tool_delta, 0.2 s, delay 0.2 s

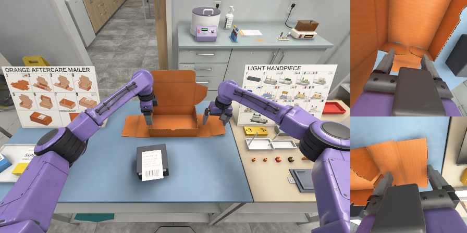R 197 598 491, -9 100 0, 100 9 0, 94. L -123 551 490, 0 100 0, 6 0 -100, 74. Base. Head 0 49. Camera 628, 0 75 66, 100 0 0

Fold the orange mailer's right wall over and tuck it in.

R502461456500500500499 L499500514499500500501 B500500500
